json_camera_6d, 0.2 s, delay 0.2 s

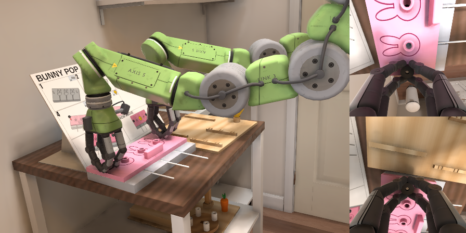R -30 48 1022, 7 95 29, 91 5 -40, 0, tips 19 -7 147, 18 6 146, -18 6 146, -18 -7 146. L -166 119 831, 7 95 29, 78 13 -61, 4, tips 19 9 146, 18 -11 146, -18 -6 146, -18 6 146. Base. Camera 396, -7 -95 -30
{"right": {"position": [-0.030, 0.048, 1.022], "rotation": [0.401, -0.295, 0.867, 0.913, 0.053, -0.404], "gripper": 0.000, "thumb": [0.019, -0.007, 0.147], "index": [0.018, 0.006, 0.146], "middle": [-0.018, 0.006, 0.146], "ring": [-0.018, -0.007, 0.146]}, "left": {"position": [-0.166, 0.119, 0.831], "rotation": [0.622, -0.270, 0.735, 0.780, 0.131, -0.612], "gripper": 0.004, "thumb": [0.019, 0.009, 0.146], "index": [0.018, -0.011, 0.146], "middle": [-0.018, -0.006, 0.146], "ring": [-0.018, 0.006, 0.146]}, "base": [0.000, 0.000, 0.000]}

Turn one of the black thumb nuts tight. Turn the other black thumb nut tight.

{"right": {"position": [-0.030, 0.048, 1.022], "rotation": [0.961, -0.145, 0.235, 0.267, 0.265, -0.927], "gripper": 0.000, "thumb": [0.018, 0.001, 0.143], "index": [0.018, -0.007, 0.141], "middle": [-0.018, -0.006, 0.140], "ring": [-0.018, 0.005, 0.141]}, "left": {"position": [-0.166, 0.117, 0.833], "rotation": [0.998, -0.067, -0.013, 0.008, 0.295, -0.955], "gripper": 0.000, "thumb": [0.018, 0.001, 0.142], "index": [0.018, 0.001, 0.141], "middle": [-0.018, 0.004, 0.141], "ring": [-0.018, -0.007, 0.140]}, "base": [0.000, 0.000, 0.000]}
